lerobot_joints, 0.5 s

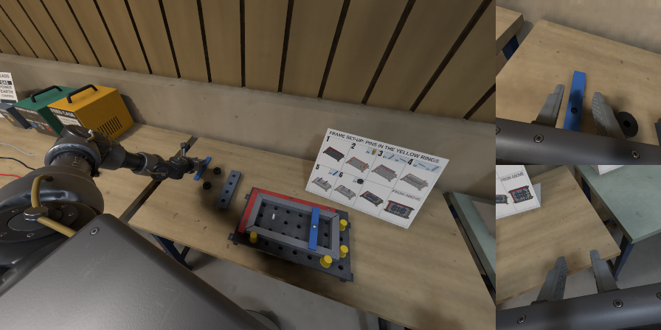R joints 63 101 -122 132 25 -29 -108, 364 -500 184, 79 0 -61, 0 -100 0, 34. L joints 60 65 -113 80 15 -27 -75, 593 588 63, 80 20 -57, 25 -97 0, 40. Torso joints 830. Base. Camera 120 40 727, 61 35 -72, 50 -87 0
{"right_j1.pos": 62.6, "right_j2.pos": 100.6, "right_j3.pos": -122.4, "right_j4.pos": 132.4, "right_j5.pos": 24.6, "right_j6.pos": -28.9, "right_j7.pos": -108.4, "right_grip.pos": 30, "left_j1.pos": 60.2, "left_j2.pos": 64.8, "left_j3.pos": -113.4, "left_j4.pos": 80.2, "left_j5.pos": 15.1, "left_j6.pos": -27.5, "left_j7.pos": -75.5, "left_grip.pos": 36, "t1.pos": 829.6, "forward.pos": 0.0, "left.pos": 0.0, "turn_left.pos": 0.0}

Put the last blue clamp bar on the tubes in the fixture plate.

{"right_j1.pos": 62.6, "right_j2.pos": 100.6, "right_j3.pos": -122.4, "right_j4.pos": 132.3, "right_j5.pos": 24.6, "right_j6.pos": -28.9, "right_j7.pos": -108.4, "right_grip.pos": 30, "left_j1.pos": 57.0, "left_j2.pos": 61.9, "left_j3.pos": -113.5, "left_j4.pos": 75.9, "left_j5.pos": 17.5, "left_j6.pos": -26.6, "left_j7.pos": -74.7, "left_grip.pos": 36, "t1.pos": 829.5, "forward.pos": -0.1, "left.pos": 0.0, "turn_left.pos": 0.0}
